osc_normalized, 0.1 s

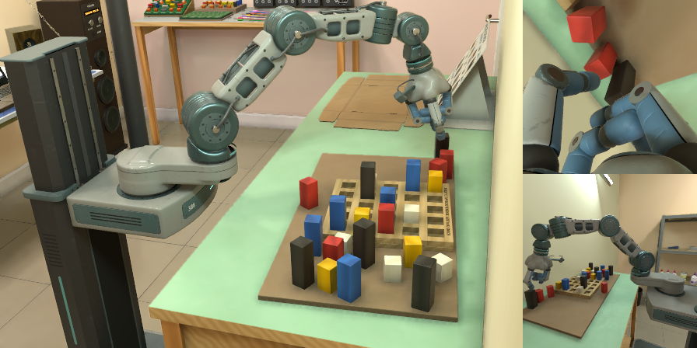R 691 329 981, 28 8 -96, -28 96 0, 38, tips 0 -29 157, -16 0 128, 0 29 157, 22 0 96. Base. Camera 802 -1115 1536, -34 84 -42, 94 35 -7

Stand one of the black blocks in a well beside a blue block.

[0.013, 0.055, -0.004, -0.002, -0.023, 0.026, 0.52, 0.000, 0.000, 0.000, 0.000, 0.000, 0.000, 0.000, 0.000, 0.000, 0.000, 0.000, 0.000, 0.000, 0.000, 0.000]
